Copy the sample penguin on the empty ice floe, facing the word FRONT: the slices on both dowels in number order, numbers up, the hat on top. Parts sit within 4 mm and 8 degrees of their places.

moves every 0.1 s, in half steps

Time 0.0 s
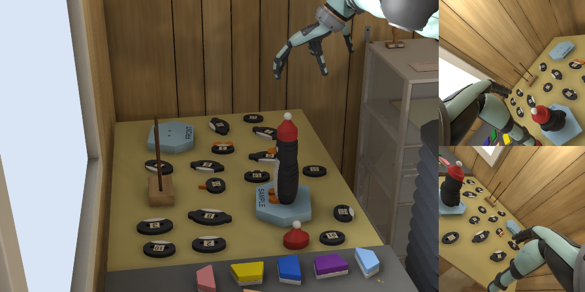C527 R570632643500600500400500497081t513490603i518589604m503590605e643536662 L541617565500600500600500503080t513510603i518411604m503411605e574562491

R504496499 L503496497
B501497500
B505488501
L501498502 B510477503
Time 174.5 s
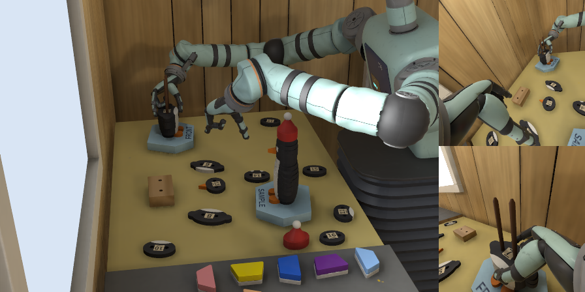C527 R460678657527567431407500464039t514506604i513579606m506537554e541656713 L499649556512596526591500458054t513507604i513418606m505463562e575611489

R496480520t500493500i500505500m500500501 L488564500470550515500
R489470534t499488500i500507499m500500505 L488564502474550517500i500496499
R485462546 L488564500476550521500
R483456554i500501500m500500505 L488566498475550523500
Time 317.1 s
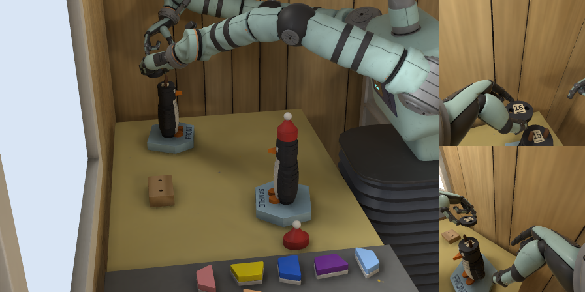C527 R453647689521577440406500467041t513502605i513576606m506536562e537626713 L453644645485567573598500519025t512487605i512435606m505463555e541594575

hold
hold
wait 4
Re494502490 Le486520484
Le483526476
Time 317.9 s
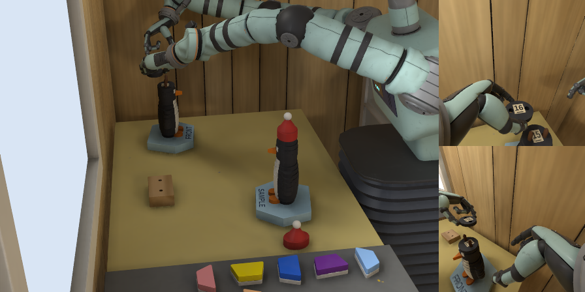C527 R453647689521577440406500467041t513502605i513576606m506536562e537626713 L453644645485567573598500519025t512487605i512435606m505463555e540595574

Le483530470
Le481536468
L506498496e481540468
Le481544472
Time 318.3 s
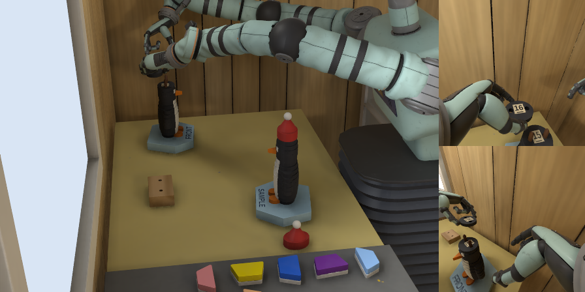C527 R453647689521577440406500467041t513502605i513576606m506536562e537626713 L453644645485567573598500519025t512487605i512435606m505463555e537600567

Le483552472
Lt500495499i501506499m500500501e482558478
L504498498t500494499i501507499e486560484
Lt500492499i501508499e488562492
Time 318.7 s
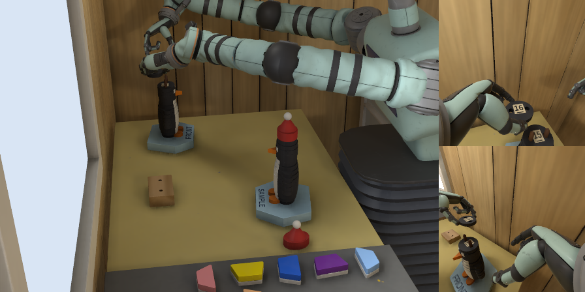C527 R453647689521577440406500467041t513502605i513576606m506536562e537626713 L453644645485567572598501519026t512488605i513436606m505463556e533610562

L510500506t500493499i501506499m500500499e494548502
L518502518t500492499i501507499
L525504531500502500500t500494499i500505499
L531506539
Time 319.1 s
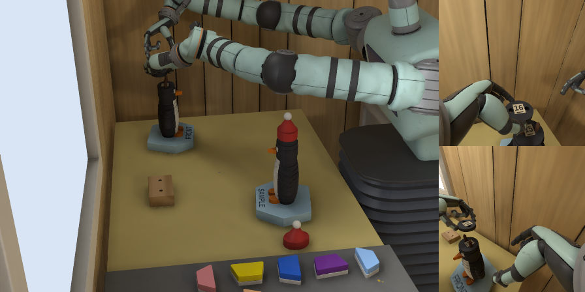C527 R453646689521577440406500467041t513502605i513576606m506536562e537626713 L457646650486567573598500519025t512487604i513435605m505463555e533616563

L527510533502502500500m500500501
L518512518
L510512506
L506510500
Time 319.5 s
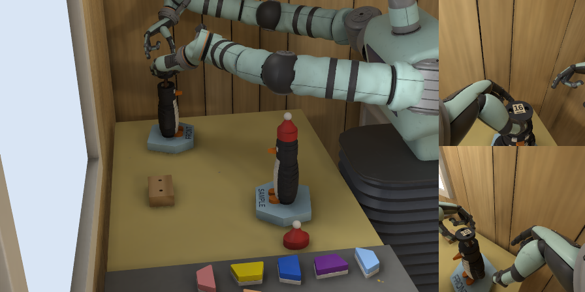C527 R453647689521577440406500467041t513502605i513576606m506536562e537626713 L459649654486567573598500518025t512487604i512435605m505463556e533617565

L506512498
L504514498
L504514498500502500500
L504516496
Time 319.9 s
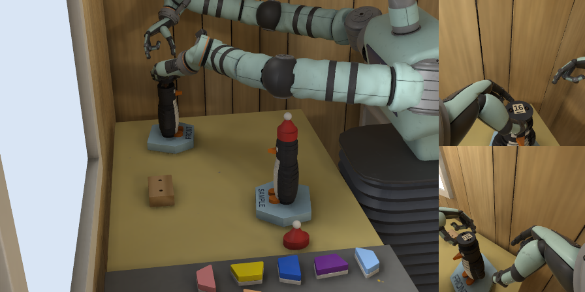C527 R453647689521577440406500467041t513502605i513576606m506536562e537626713 L460653654487567573599500517025t512487604i512435605m505463556e533619565

L504514496
L504512496
L504506496
hold
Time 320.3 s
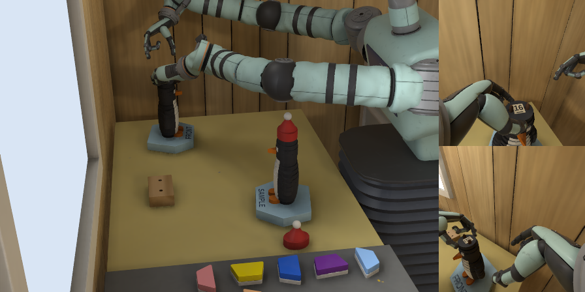C527 R453647689521577440406500467041t513502605i513576606m506536562e537626713 L459655654487567573599500517025t512487604i512435605m505463556e533621565

hold
L504498498t501495500i501505500
Lt500498500i500502500
Lt500501500i500499500
hold
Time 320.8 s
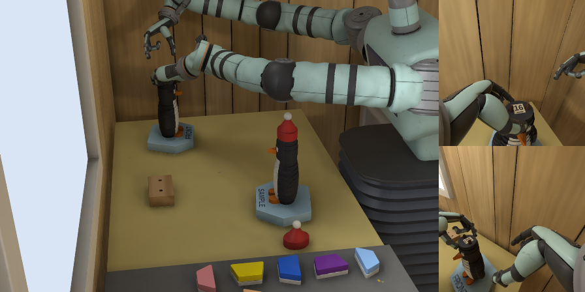C527 R453647689521577440406500467041t513502605i513576606m506536562e537626713 L459655654487567573599500517027t512488604i512434605m505463556e533621565

L506494494t500502500i500498500
L506488488t500502500i500498500
L509476472t500504500i500496500
L513466454t500509500i500491500m500500503
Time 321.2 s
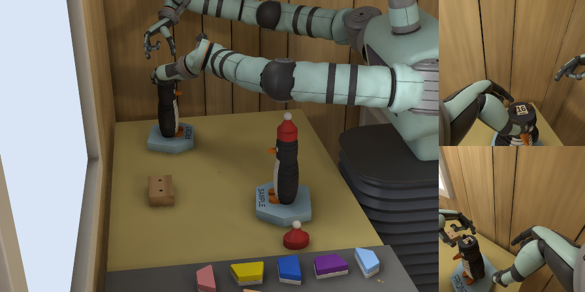C527 R453647689521577440406500467041t513502605i513576606m506536562e537626713 L460653651487567573598500517030t512490604i512432605m505463556e532620562

L515458438498504500500t500510500i500489500m500500505e497472438
L518454428498510500500m500500505e502468428
L514462426496518500500t501504500
L510472428494528500500m500500502
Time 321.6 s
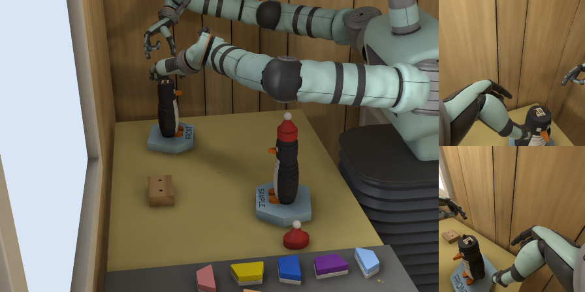C527 R453646689521577440406500467041t513502605i513576606m506536562e537626713 L462645637492568573599501511045t512500604i512421605m505463561e532614546

L508480432492532500500
L507484438492532498500
L505486436492534498500
L505486434494536500500
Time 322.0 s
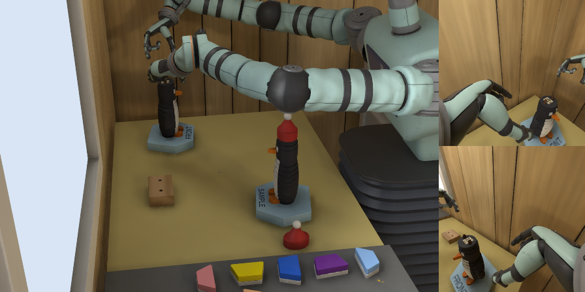C527 R453647689521577440406500467041t513502605i513576606m506536562e537626713 L463642623509573568599500487046t513501605i512421605m505463562e534616535

L508486426492542502500
L510486414490548504500
L514492400490556504500
L523500388490562506500
